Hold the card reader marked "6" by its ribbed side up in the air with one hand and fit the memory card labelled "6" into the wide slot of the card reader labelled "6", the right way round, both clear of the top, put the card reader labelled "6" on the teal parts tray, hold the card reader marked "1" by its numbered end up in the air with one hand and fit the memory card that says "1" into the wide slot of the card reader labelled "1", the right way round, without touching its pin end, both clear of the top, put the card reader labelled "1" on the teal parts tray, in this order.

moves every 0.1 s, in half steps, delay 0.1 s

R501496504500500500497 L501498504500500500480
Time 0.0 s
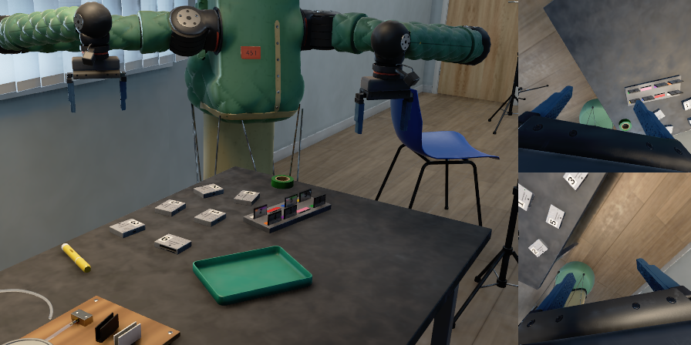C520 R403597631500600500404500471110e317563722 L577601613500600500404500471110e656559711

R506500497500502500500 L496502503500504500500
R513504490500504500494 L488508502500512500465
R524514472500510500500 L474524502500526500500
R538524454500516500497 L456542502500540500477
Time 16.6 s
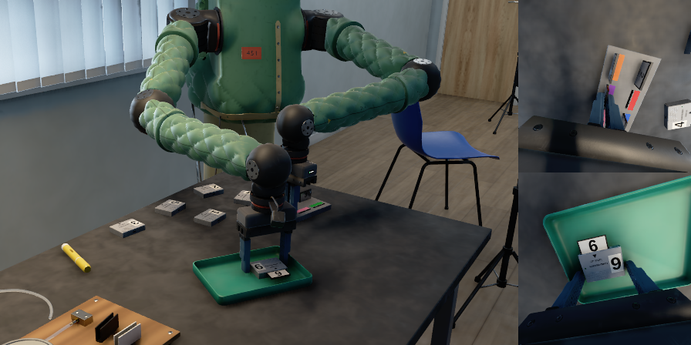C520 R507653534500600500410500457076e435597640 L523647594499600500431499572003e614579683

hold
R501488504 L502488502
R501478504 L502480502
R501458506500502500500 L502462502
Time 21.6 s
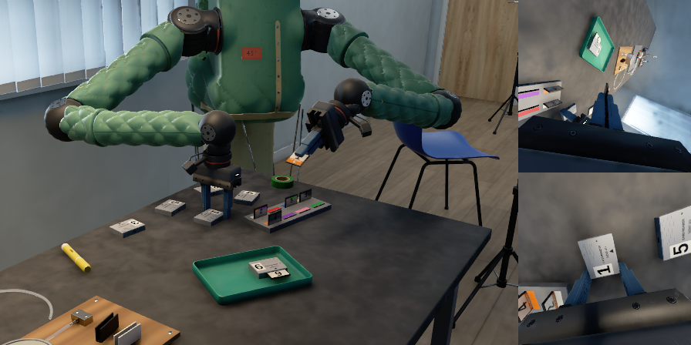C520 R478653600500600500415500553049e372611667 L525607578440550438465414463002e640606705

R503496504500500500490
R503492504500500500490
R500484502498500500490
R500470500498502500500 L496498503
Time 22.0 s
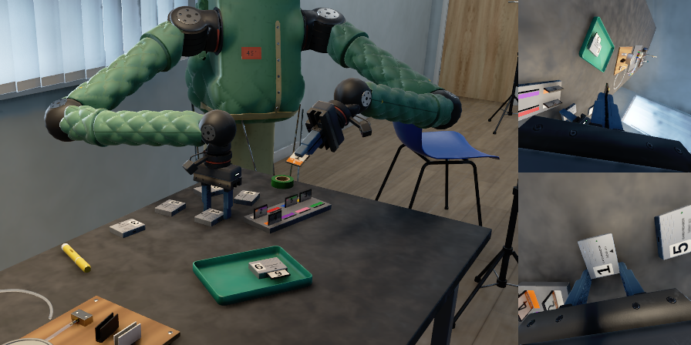C520 R479653600500600500415500553049e372611667 L525607578440550438465414463002e640606705

R502454500500504500500 L494500501
R509444493504510497500 L492502501
R515442482505522495500 L492502501498500502500
R523450466509538495500 L490502499
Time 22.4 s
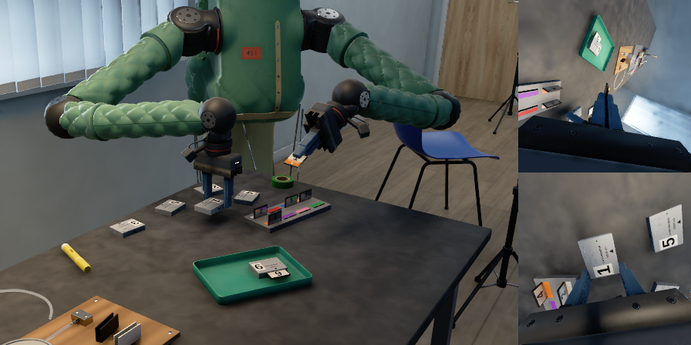C520 R479644599502600501418501558049e373609665 L523608578440550438466414463002e639607705

R532462453513554492500 L490502499
R539474446517564491500e563498462 L490500499
R538476442519568493500e561484461 L490502499
R538474440521568495500e565486462 L490500499
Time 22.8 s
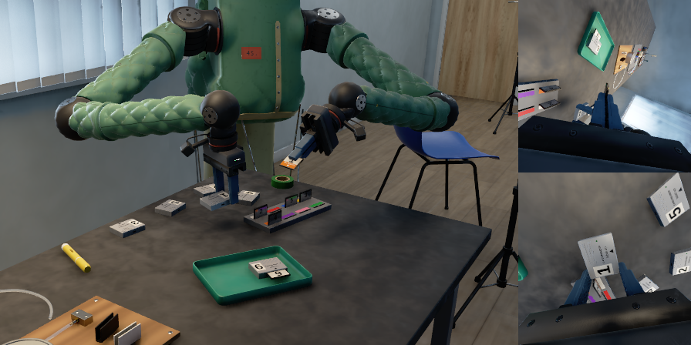C520 R486637589509599510447496585049e381608660 L521609577440549437466413464002e637608704

R540474440521568495500 L490502501
R540476442524566499500 L490502501
R540476442526566500500 L490502499
R542476441529566502500e583480462 L490500499
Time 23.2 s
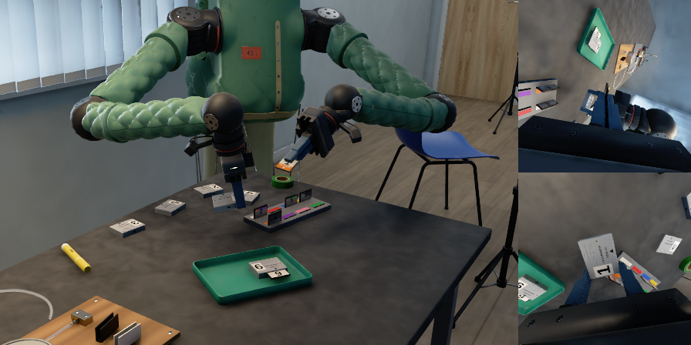C520 R494633576519596521492480598049e394606653 L519610576440549437466413464002e636608703

R540476440529566504500e579464462 L488502502
R538474440529564506500e584466465 L488502502
R538472442529562506500 L488502500
R535478450527554506500 L485506494
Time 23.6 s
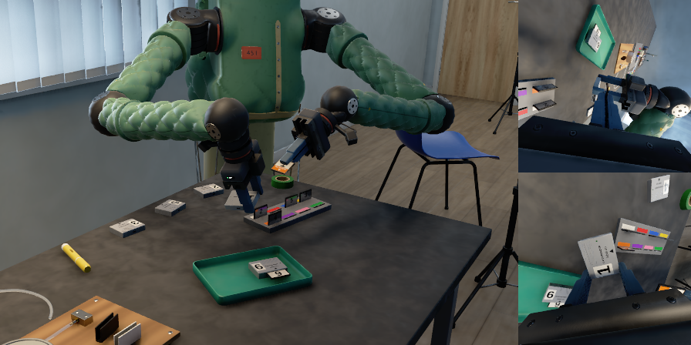C520 R502628562528591531537460584049e408600646 L516611576440549437466413464002e634609702

R528482459523542507500 L480510487
R519486475517528506500 L477514483
R510490488508516503500 L475514479
L479512483
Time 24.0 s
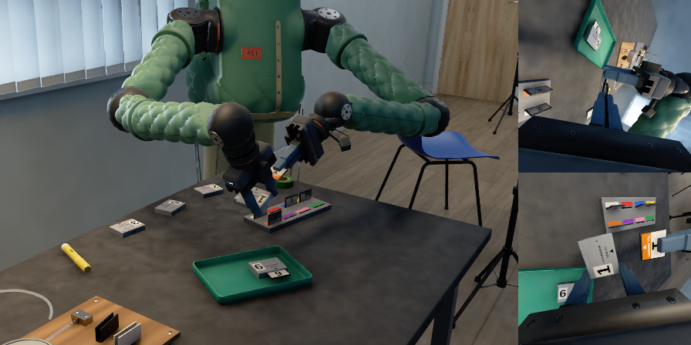C520 R507626555534587536559450564049e420596642 L512614572440550437466413464002e629610699

R500496502 L486506490
L493502497
hold
R503496504 L502498502
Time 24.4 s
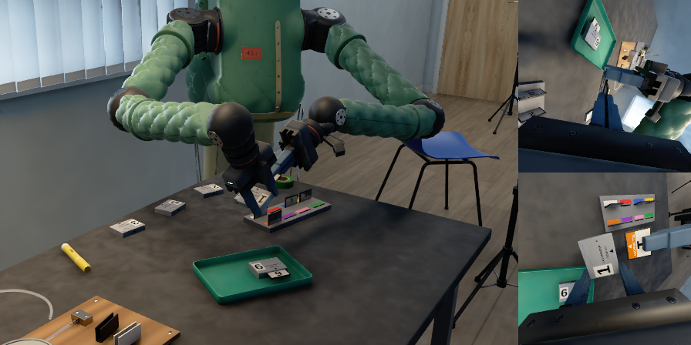C520 R507626554534587536560450563049e421596642 L509616570440549437466413464002e626611697

hold
hold
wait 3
L500498500
L498500500500498500500
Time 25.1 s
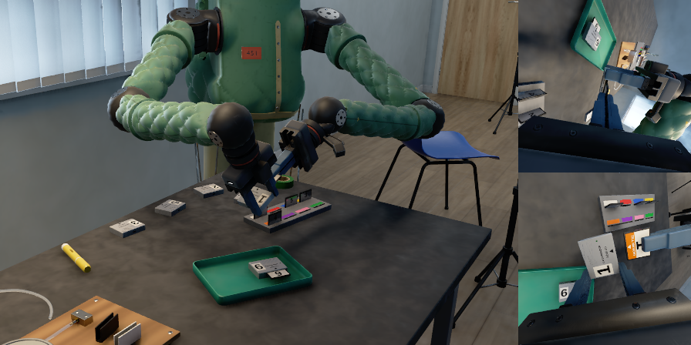C520 R507626554534587536560450563049e421596642 L509616570440549437466413464002e625611697

L496502499e487498492
L493502497
L495500495
L493504497
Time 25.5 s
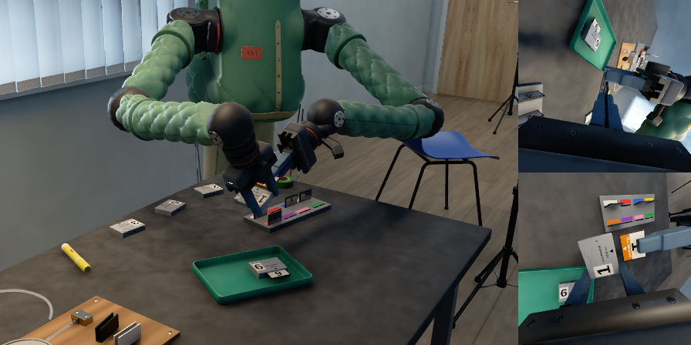C520 R507626554534587536560450563049e421596642 L508618568440550437466413463002e625611697

L493502497498498498500
L493502497
L493502497500500500500
L493502495
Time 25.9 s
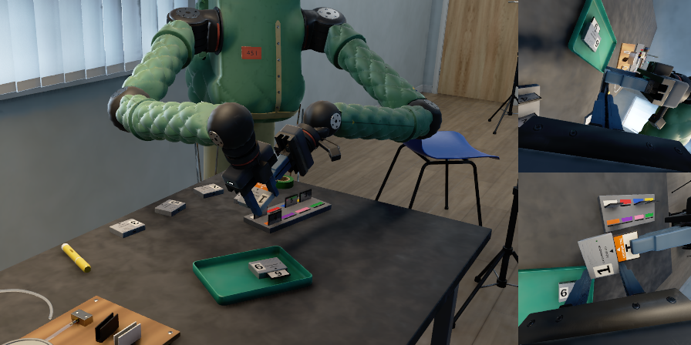C520 R507626554534587536560450563049e421596642 L507619567441550436466413464002e623611696

L493502495
L495500497
hold
L500498502
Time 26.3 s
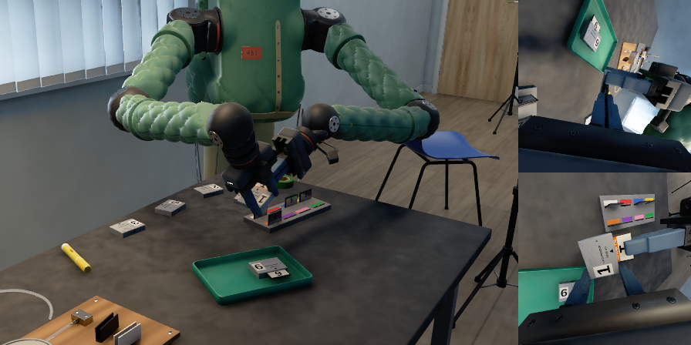C520 R507626554534587536560450563049e421596642 L506620566441550437466413464002e621611695

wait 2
L498498500
L495500497
L491504493498498500500
L488506490
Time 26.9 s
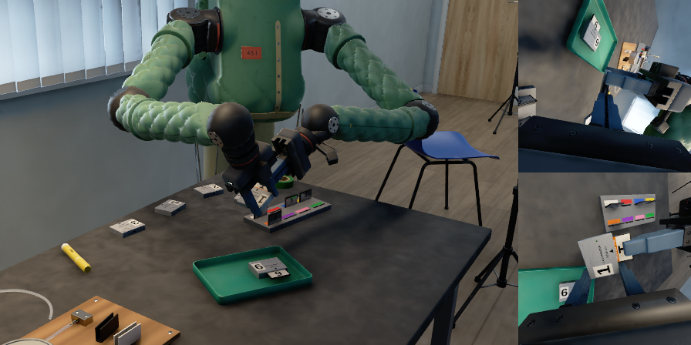C520 R507626554534587536560451563049e421596642 L505620565441550437466413464002e620611695

L486508488498496498500
L486508486
L488508488
L490508489
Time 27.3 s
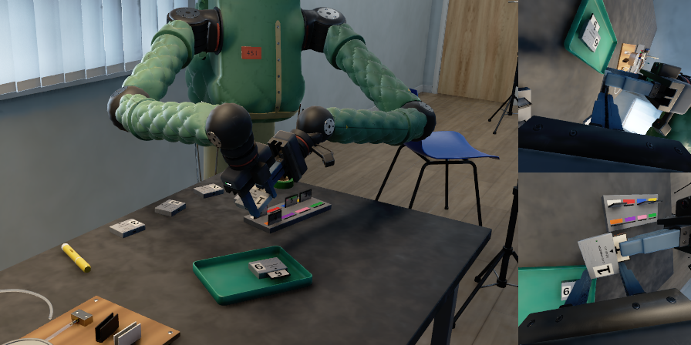C520 R506626553534587535559452564049e421595642 L503621564442549435466413464002e618612694

R512490512 L495504495
L500500498
L505496503500500500500
L507492509500502502500
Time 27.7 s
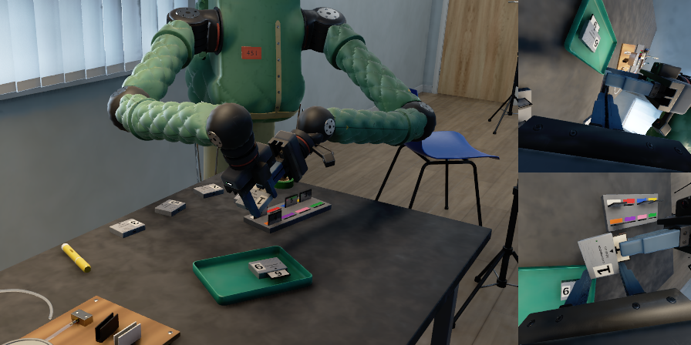C520 R506626553534587535559451564049e421595642 L504621564442549435466413464002e618612694

L507492509
L507492509
L505492507502500500500
hold
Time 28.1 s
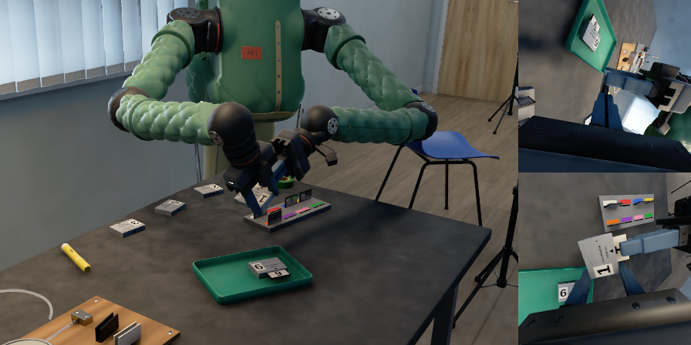C520 R507626555534587536560450563049e421596642 L505620565441549436467413464002e620613695

L503494506500500500500
hold
L503494506500500500518
L501494504
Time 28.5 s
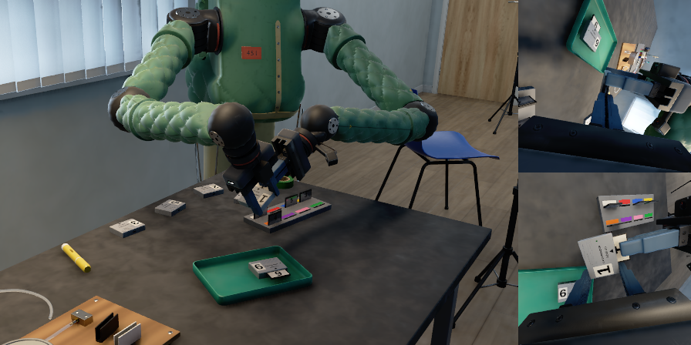C520 R507626555534587536560450563049e421596642 L505620565441549436467413464002e620612695

L500496502
L498498500
L500498502
L505492509e500496498
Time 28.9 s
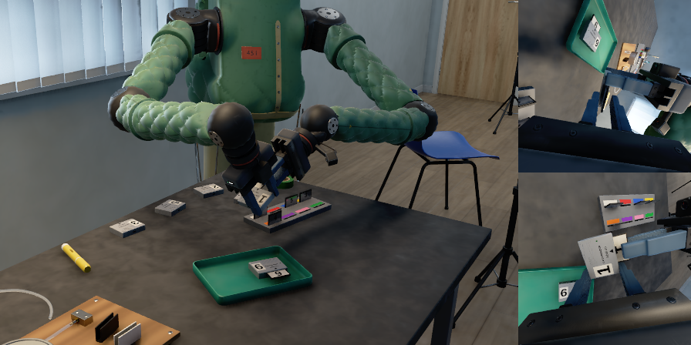C520 R507626554534587536560450563049e421596642 L505620565441550436466413464020e620612695

L515484518
R500496502 L531474530504500497500
R500496498498496500500 L548468539509500491500
R496502488490486499500 L567462543519500481500e541444502
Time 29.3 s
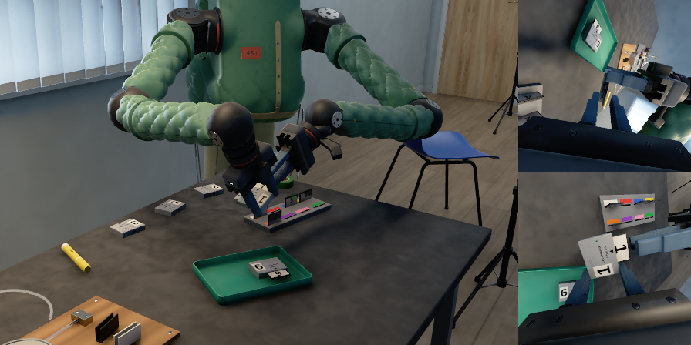C520 R507626554534587536560450563049e421596642 L509617569442551437465414462020e624611696

R493506477482474499500 L579460543530502473500e540420494
R487512464472460500500 L578460539534502469500e526412486
R483518452466448501500 L571468532534500469500e510422482
R482518444464442501500 L548478521525500478500e495446482
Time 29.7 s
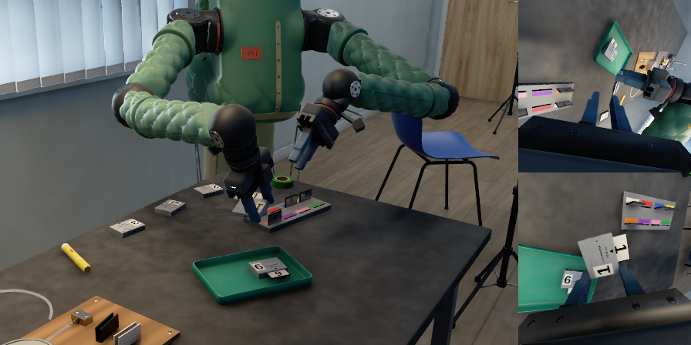C520 R505628548527592530543461581049e424593641 L524610577453572449450431447020e633596697

R479520442464438503500 L528486512514500488500
R481518442465436507500 L513494506
R479518442467436511500 L505494503502500498500
R479518442469436513500 L503496504
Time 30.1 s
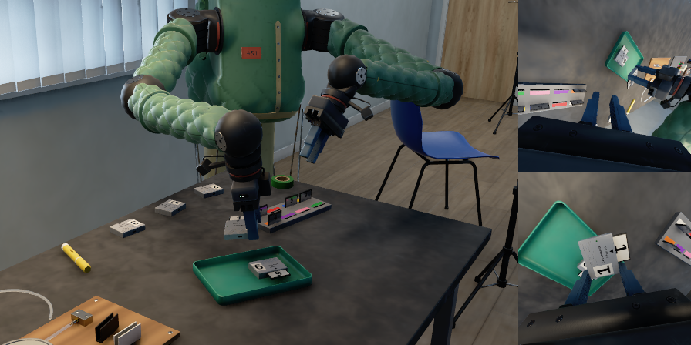C520 R501634535514598516502484599049e430587639 L530609578460580456446440441020e635588696

R482520448473440512500
R484526458479450511500
R487534469485460510500
R492536485491476507500
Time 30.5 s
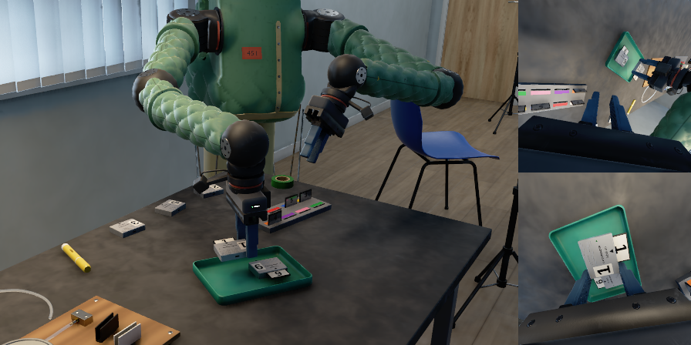C520 R497639524503600503464498593049e437583637 L530608579460581456445441441020e635588695

R497528496
R500516502
R501506504498500500500
R501498506
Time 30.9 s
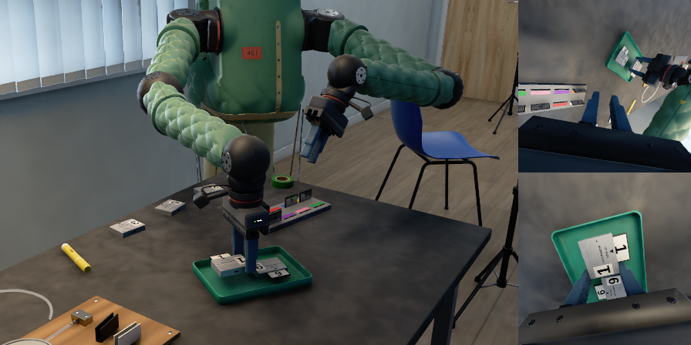C520 R496645522500600501457500590049e440585637 L530609578460581456445441441020e635588695

hold
hold
hold
R503500504
R501506504
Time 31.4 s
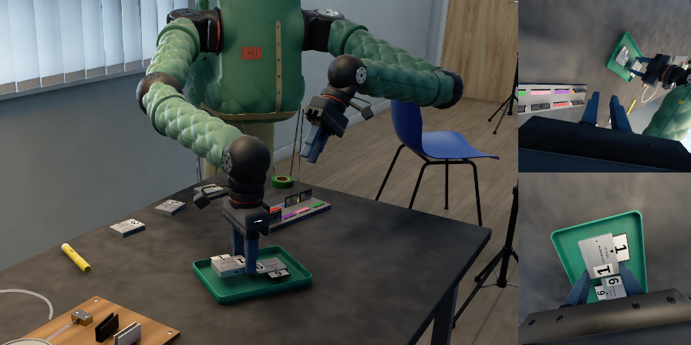C520 R496645522500600500457500590049e440585637 L530608579460581456445441441020e635588695

R501514506
R501520506
R501522506500498500500
R501518504
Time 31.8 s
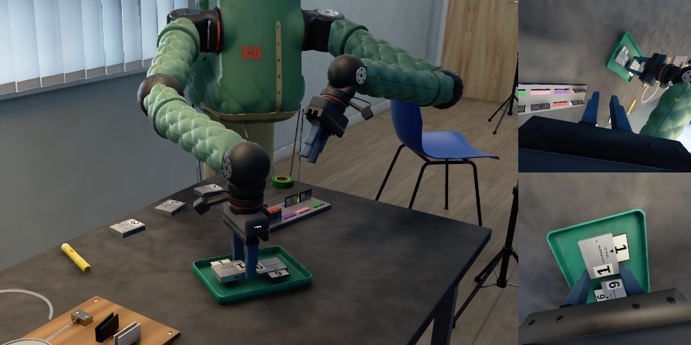C520 R496649522500600500457500590049e441586638 L530608579460581456445441441020e635588695

R501510504500500500500
R501502506
hold
hold
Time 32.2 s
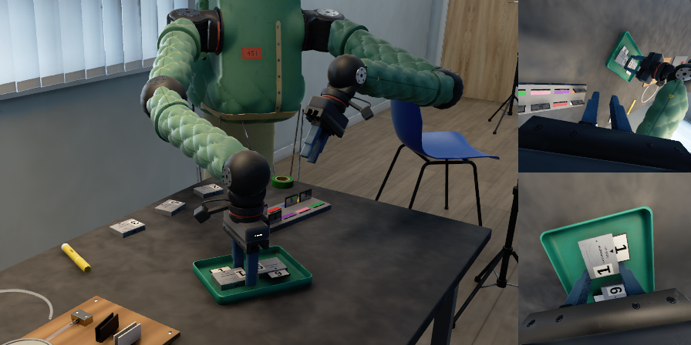C520 R496652522500600500457500590049e442588638 L530609579460581456445441441020e635588695

hold
hold
R501498506500500500512
hold
hold
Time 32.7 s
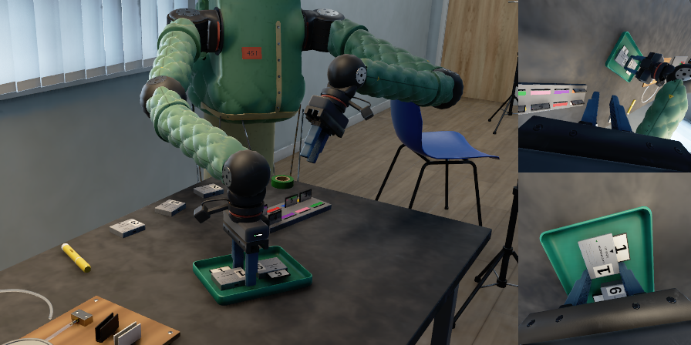C520 R496652522500600500457500590055e442588638 L530608579460581456445441441020e635588695

hold
R501488506
R501480506
R501464506500500500517
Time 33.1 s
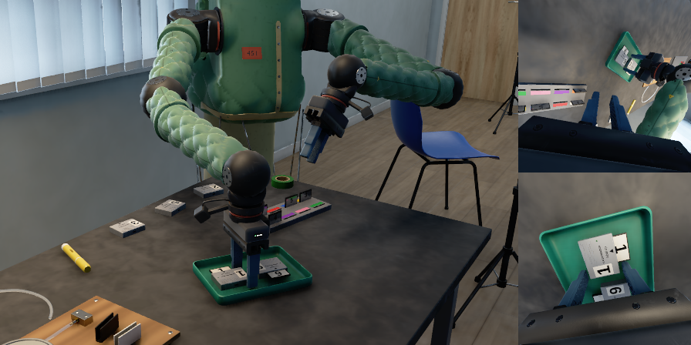C520 R496652522500600501457500590061e442588638 L530609578460581456445441441020e635588695

R499444506
R499424510500500500540
R498408516500500500533
R495408523
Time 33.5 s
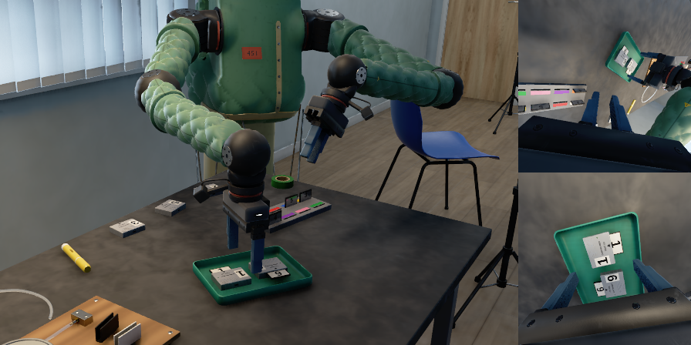C520 R496640523500600501457499590109e439583637 L530609578460581456445441441020e635588695

R492416527
R496438525
R497460519
R499482510500500500500
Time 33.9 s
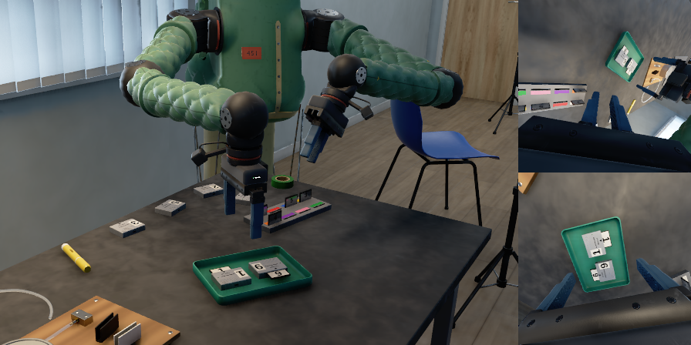C520 R495625527500600500457500590110e430578637 L530608579460580456445441441020e635588696

hold
hold
hold
hold
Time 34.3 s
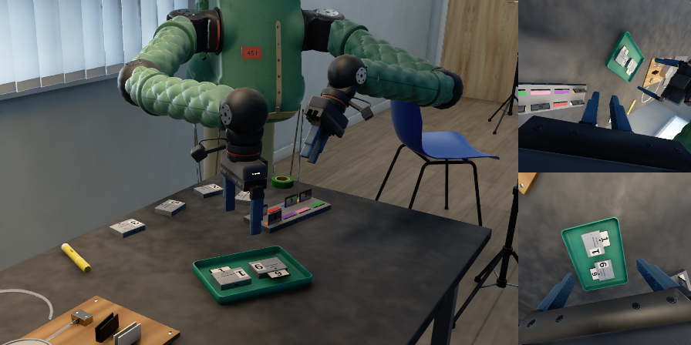C520 R494624528500600500457500590110e429577637 L530609578460581456445441441020e635588695

hold
hold
hold
hold
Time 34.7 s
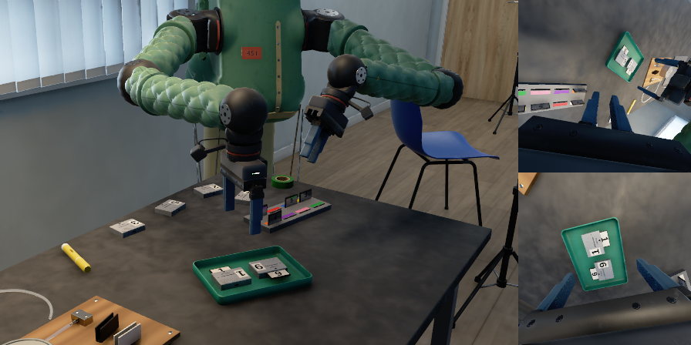C520 R494624528500600500457500590110e429577637 L530608579460581456445441441020e635588695

hold
hold
hold
hold
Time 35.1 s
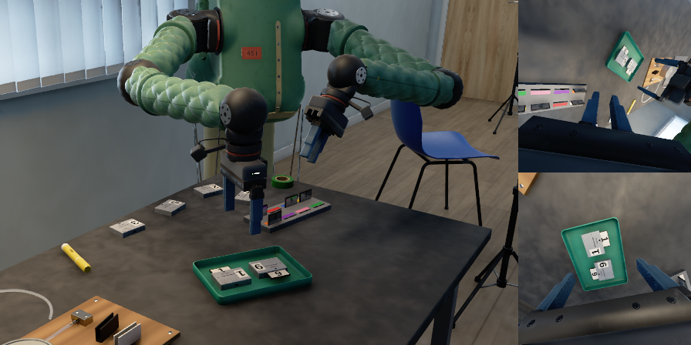C520 R494624528500600500457500590110e429577637 L530608579460581456445441441020e635588695

done
